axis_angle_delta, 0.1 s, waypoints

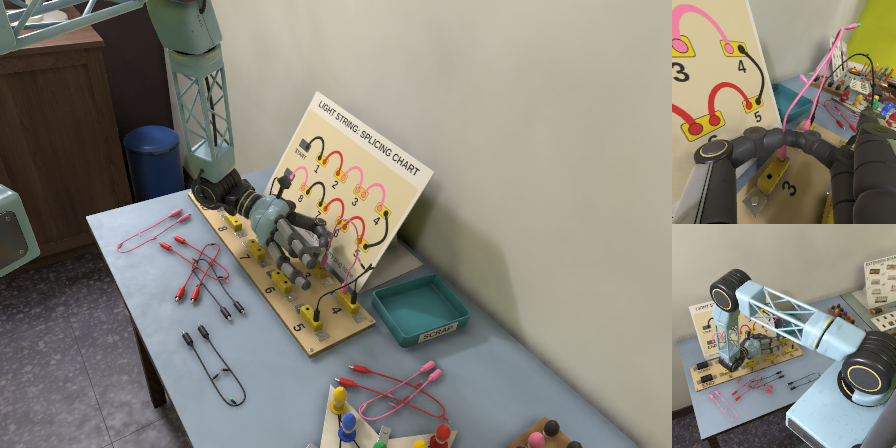R 669 -188 82, 9 -97 -22, -98 -13 16, 0, tips 0 -10 159, 30 105 172, 0 7 162, -30 94 176. Base. Camera -15 -559 751, 70 36 -61, 52 -85 9

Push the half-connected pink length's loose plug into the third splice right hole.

position: -0.4 0.1 -0.1; rotation: 0.76 -0.11 0.63 0.3; gripper: 0.1; thumb: 0.0 1.8 -1.4; index: 0.0 0.3 -0.2; middle: 0.0 -3.0 -2.3; ring: 0.0 0.0 0.0
base: 0.1 0.0 0.0
